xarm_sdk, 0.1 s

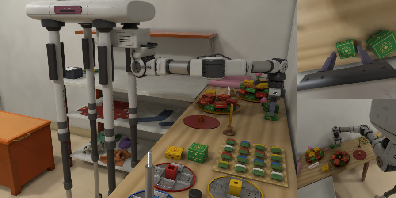R 855 117 38, 1 0 -100, 9 100 0, 67. Base. Camera 654 -1218 479, -29 91 -30, 95 31 1
arm.set_servo_cartesian([855.1, 116.7, 38.2, -179.8, 0.3, 174.7])
arm.set_gripper_position(514)
base.move(0.0, 0.0, 0.0)

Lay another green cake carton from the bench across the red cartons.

arm.set_servo_cartesian([855.1, 116.7, 26.2, -179.8, 0.3, 174.7])
arm.set_gripper_position(483)
base.move(-0.1, -0.1, 0.0)
